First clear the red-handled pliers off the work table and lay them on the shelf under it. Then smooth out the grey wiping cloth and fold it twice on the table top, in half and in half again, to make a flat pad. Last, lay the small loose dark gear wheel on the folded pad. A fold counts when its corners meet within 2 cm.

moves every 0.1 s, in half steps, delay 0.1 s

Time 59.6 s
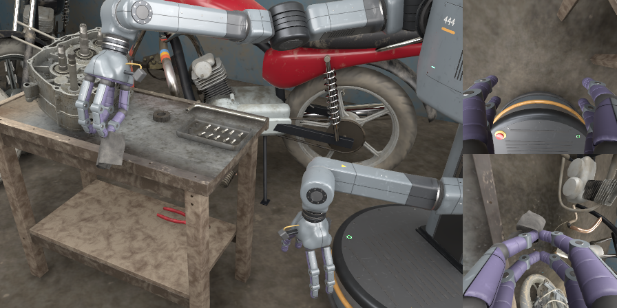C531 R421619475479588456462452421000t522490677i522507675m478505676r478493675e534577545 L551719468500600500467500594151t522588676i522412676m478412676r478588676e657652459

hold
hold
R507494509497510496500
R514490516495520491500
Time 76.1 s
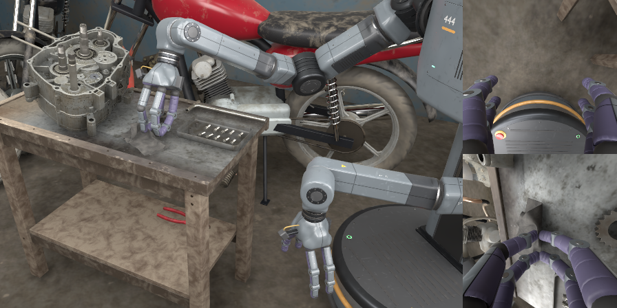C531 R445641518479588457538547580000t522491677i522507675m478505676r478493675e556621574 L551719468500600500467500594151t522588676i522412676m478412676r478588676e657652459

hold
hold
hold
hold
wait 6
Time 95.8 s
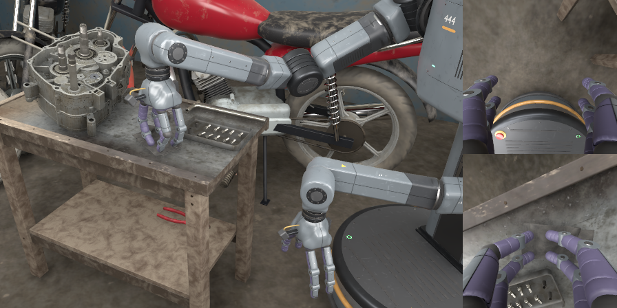C531 R453643504500600500429500570021t522480676i522520676m478520676r478480676e546611548 L551719468500600500467500594151t522588676i522412676m478412676r478588676e657651459

R526504484500476500500
R519494489500484498500t501497500i500502500m500502500r500498500
R509478493r500497500
R502466498t500499500r500498500
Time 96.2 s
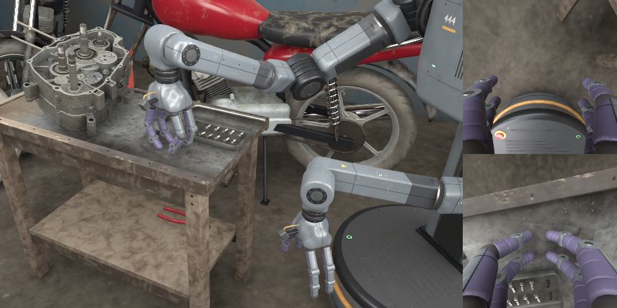C531 R459643501500600500417500556023t523478676i522521676m478521676r478480676e548614549 L551719468500600500467500594151t522588676i522412676m478412676r478588676e657651459

R500462500500500500500
R500470500t499501500
hold
Rm500499500
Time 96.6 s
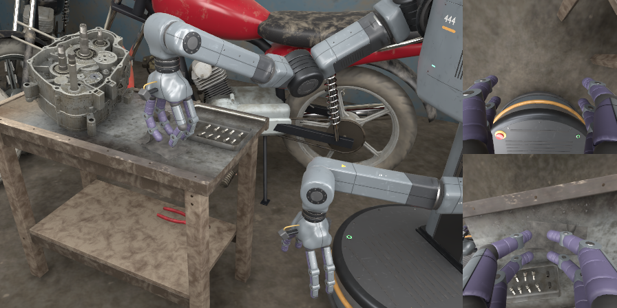C531 R459636500500600500417500556026t523477676i522523676m478523676r478478676e546611550 L551719468500600500467500594151t522588676i522412676m478412676r478588676e657651459

R500500500
hold
R494500503500494500500e486480530
R487500508500482500500
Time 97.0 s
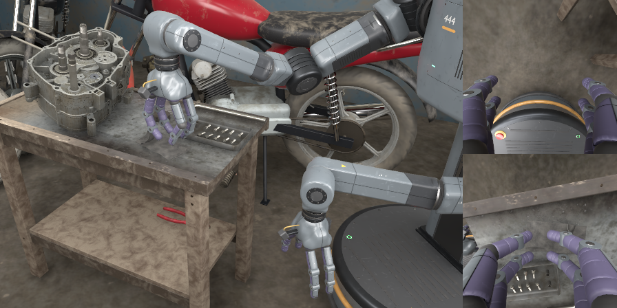C531 R459635500500600500417500556025t522478676i522523676m478522676r478478676e546610550 L551719468500600500467500594151t522588676i522412676m478412676r478588676e657651459

R480498515500472500500i500499500r500501500
R476498513500468500500
R472498514500466500500t500502499i500497499m500497499r500503499
R474500514500466500500t500505499i500492498m500492498r500507498
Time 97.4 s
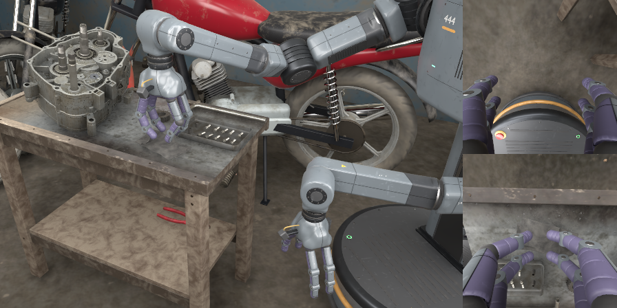C531 R454635503500600500407500536025t522478676i522522676m478522676r478478676e543605555 L551719468500600500467500594151t522588676i522412676m478412676r478588676e657651459

R474498514500466500500t500501499i500498499m500497499r500502499
R474498514500464500500t500499501i500502501m500502501r500498501
R474498516500464500500t500498501i500503501m500504501r500497501
R474498516500466502500i500502501r500498501
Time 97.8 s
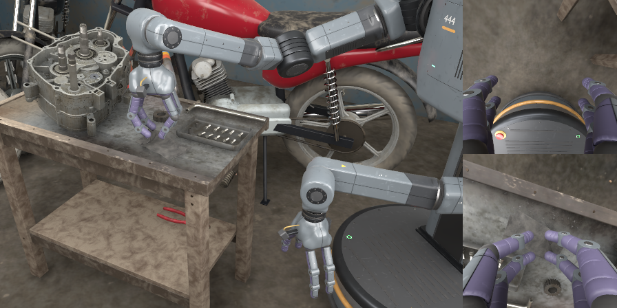C531 R449635506501600500401501513019t522480675i522519675m478518675r478481675e540599555 L551719468500600500467500594151t522588676i522412676m478412676r478588676e657651459

R476498513500468502500
R479498511500470500500
R485500508500478500500
hold
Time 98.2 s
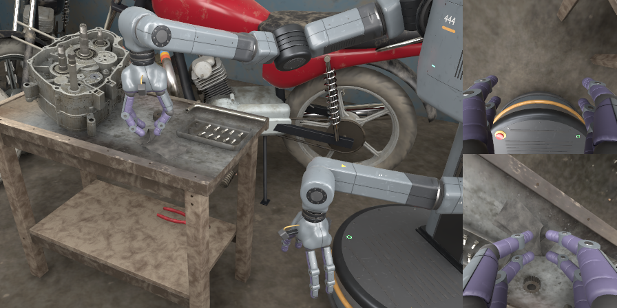C531 R443635509501600501401501486022t522479676i522520676m478521676r478480676e538594554 L551719468500600500467500594151t522588676i522412676m478412676r478588676e657651459

hold
R500500500
hold
R500504500
R500510500
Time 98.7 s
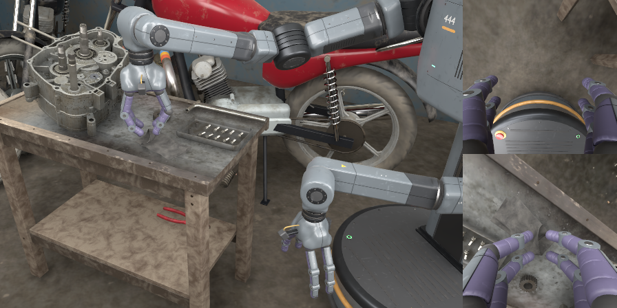C531 R443635509500600501401500484022t522479676i522520676m478521676r478479676e538594554 L551719468500600500467500594151t522588676i522412676m478412676r478588676e657651459

R502518500498498500500
R502524500
R500524500
R500520500
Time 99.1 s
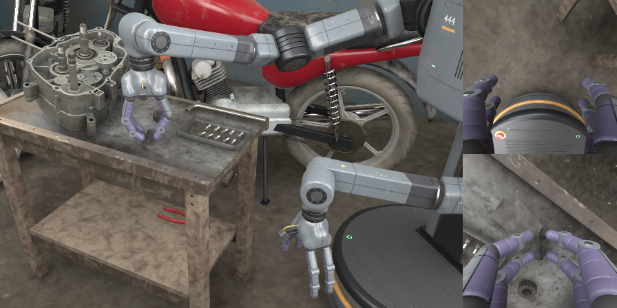C531 R443639509500600500401500483022t522479676i522520676m478521676r478479676e539596555 L551719468500600500467500594151t522588676i522412676m478412676r478588676e657651459

R502514500500498500500
hold
R500500500
Rt500504500i500496500m500496500r500504500
Rt500505500
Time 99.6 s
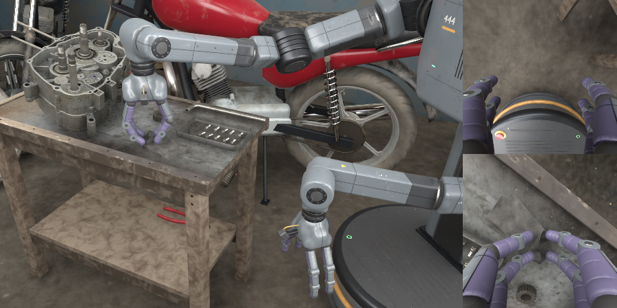C531 R443642509500600500402500482022t522479676i522520676m478521676r478479676e539597555 L551719468500600500467500594151t522588676i522412676m478412676r478588676e657651459

Rt500505500i500495500m500496500r500504500
Rt500505500i500495500m500495500r500504500
Rt500505500i500495500r500504500
Rt500505500i500495500m500495500r500504500
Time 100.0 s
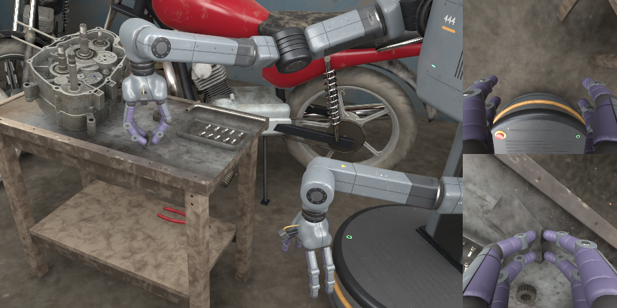C531 R443642509500600500402500482011t522485676i522515676m478516676r478484676e539597555 L551719468500600500467500594151t522588676i522412676m478412676r478588676e657651459

Rt500505500i500495500m500495500r500505500
Rt500505500i500495500m500495500r500505500
Rt500505500i500495500m500495500r500505500
Rt500505500i500494500m500495500r500505500
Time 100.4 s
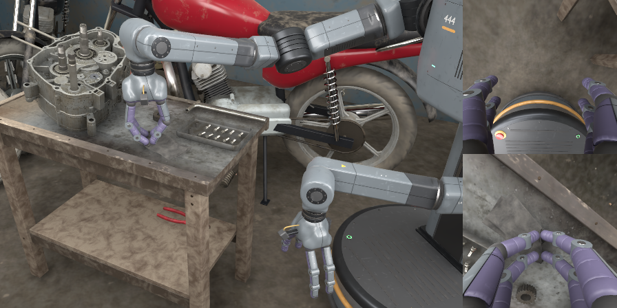C531 R443642509500600500402500482000t522491676i522510676m478510676r478489676e539597555 L551719468500600500467500594151t522588676i522412676m478412676r478588676e657651459

Rt500506499i500493499m500495500r500505500
Rt500502499i500497499m500494500r500506500
Rm500494499r500507499
Rt500509496i500488495m500491496r500509496
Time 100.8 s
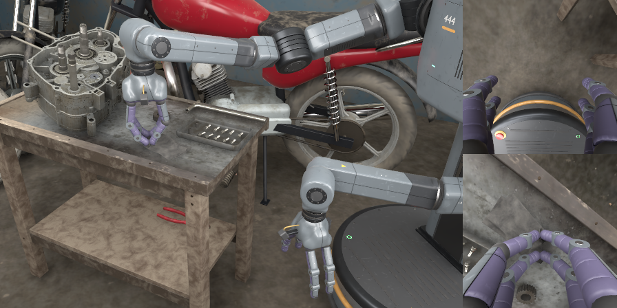C531 R443642509500600500402500482000t522491678i522510678m478508678r478492678e539597555 L551719468500600500467500594151t522588676i522412676m478412676r478588676e657651459

Rt500518492i500476488m500479488r500521488
Rt500526486i500465480m500468480r500532480
Rt500527485i500463478m500466479r500533479
hold
hold
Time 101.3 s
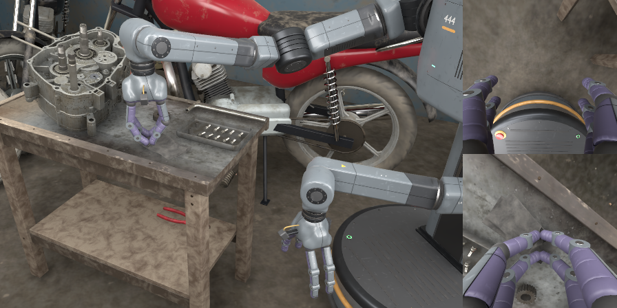C531 R443642509500600500402500482000t522492677i522510677m478506676r478494676e539597555 L551719468500600500467500594151t522588676i522412676m478412676r478588676e657651459

R497496504500514500500i500464479
R495494507500528500500
R495492509500534500500
R493492509500534500500
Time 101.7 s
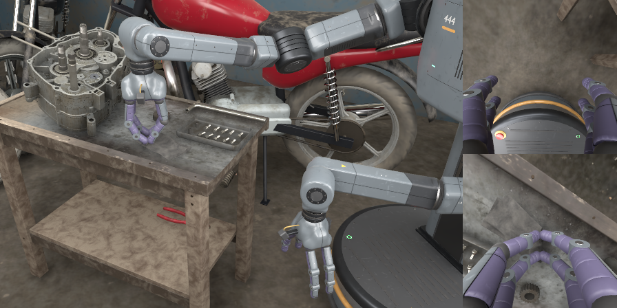C531 R442641510500600500401500489000t522493677i522509677m478506676r478494676e539596554 L551719468500600500467500594151t522588676i522412676m478412676r478588676e657651459

R493494509500534500500
R493496509500536500500
R495498511500536500500
R495500511502534502500
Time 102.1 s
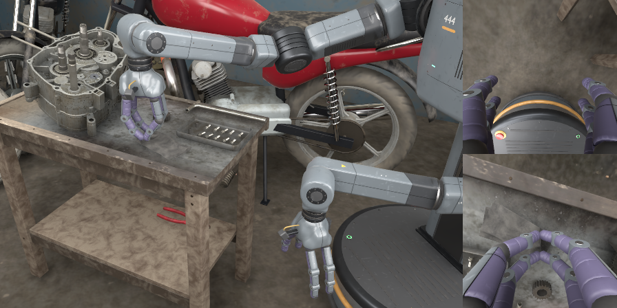C531 R441640512500600500401500516000t522493677i522509677m478506676r478494676e539596553 L551719468500600500467500594151t522588676i522412676m478412676r478588676e657651459

R495504511502534502500e499500504
R495506509500534500500
R493506511500536500500
R495506511500534500500
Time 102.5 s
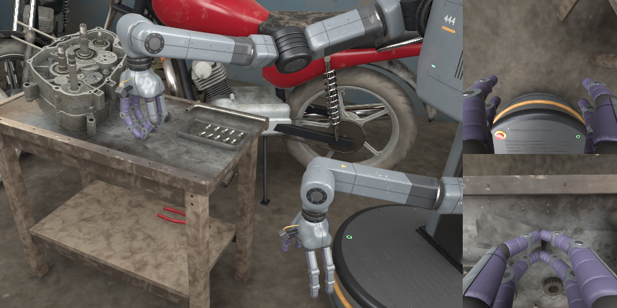C531 R440641515500600500411500545000t521493677i522508676m478506676r478494676e539596553 L551719468500600500467500594151t522588676i522412676m478412676r478588676e657651459

R495506511500532500500
R495508511500530500500
R497504506500518500500
hold
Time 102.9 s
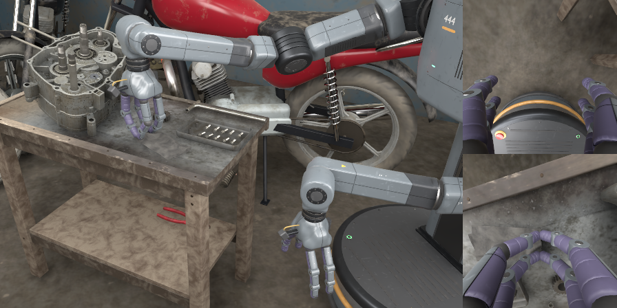C531 R439642517500600500423500564000t521493677i522508676m478506676r478494676e539596552 L551719468500600500467500594151t522588676i522412676m478412676r478588676e657651459

hold
hold
R500500500
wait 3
Rt502525486
R499500496500494500500
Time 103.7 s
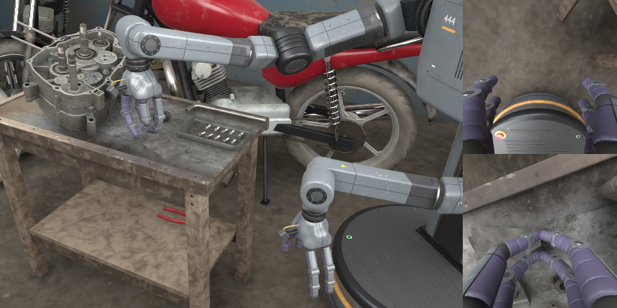C531 R438642517500600500426500568000t520494676i522508676m478506676r478494676e539596552 L551719468500600500467500594151t522588676i522412676m478412676r478588676e657651459

R501498490500488500500
R500498488500484500500
R501498490500486500500
R501498494500492500500
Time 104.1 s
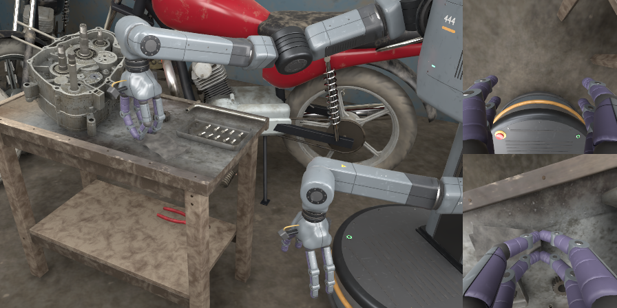C531 R438642516500600500422500563000t520493676i522508676m478506676r478494676e539595551 L551719468500600500467500594151t522588676i522412676m478412676r478588676e657651459

hold
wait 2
Rt502522488i500469482m500471482r500529483
Rt502509494i500484491m500486491r500514491
Rt502495498i500503498m500504498r500496498
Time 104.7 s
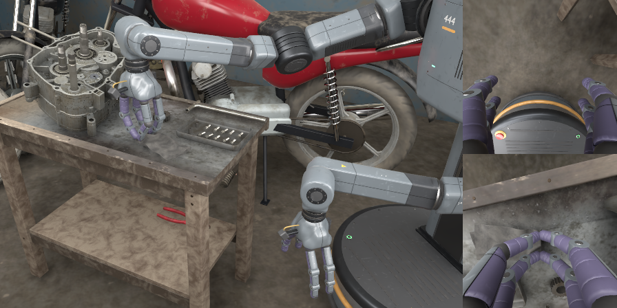C531 R439642515500600500419500559000t520493677i522508676m478506676r478494676e538595551 L551719468500600500467500594151t522588676i522412676m478412676r478588676e657651459

Rt502489500i500510500m500511500r500489500
Rt502490500i500512501
hold
Rt500498500i500503500
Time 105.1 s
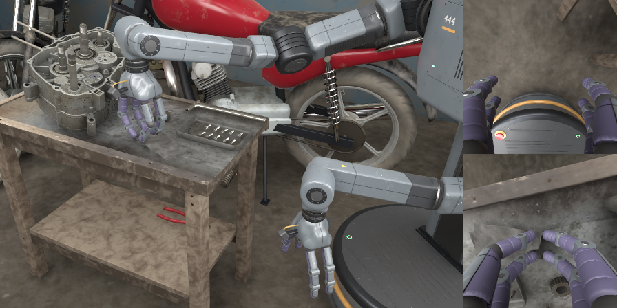C531 R439642515500600500419500559012t522484676i522515676m478514675r478485675e538595551 L551719468500600500467500594151t522588676i522412676m478412676r478588676e657651459

hold
R498500502501500504500t500501500i500499500
R493500505503498508500t500501500
R491502507505498507500
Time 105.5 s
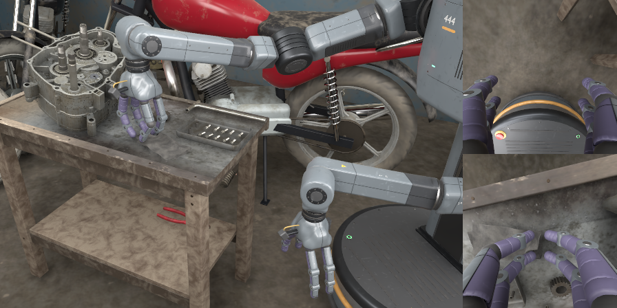C531 R438642515499600500419499559017t522482676i522518676m478517676r478483676e539596551 L551719468500600500467500594151t522588676i522412676m478412676r478588676e657651459

R489502508507500509500
R489504508507500509500
R493506507505500507500
R495504505503500506500
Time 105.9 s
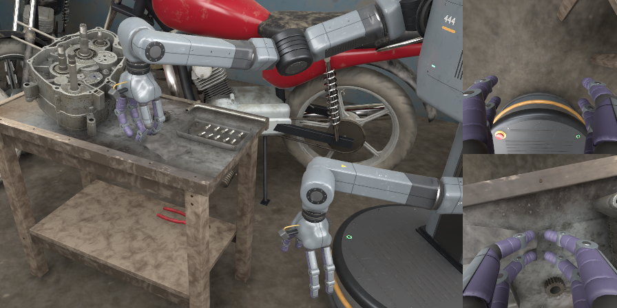C531 R435643517492600506419490558016t522482676i522518676m478517676r478483676e539597553 L551719468500600500467500594151t522588676i522412676m478412676r478588676e657651459

hold
R502496498500498500500
R504482497498492498500
R507474495497484496500
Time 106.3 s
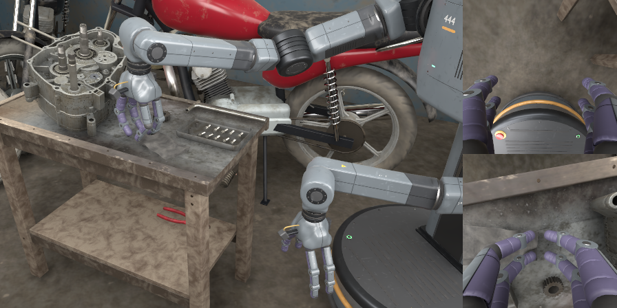C531 R435642517490599506418489557016t522483676i522518676m478517676r478483676e540598554 L551719468500600500467500594151t522588676i522412676m478412676r478588676e657651459

R515474492499476496500
R521484489499470496500
R522494487499466496500
R524498485501466496500
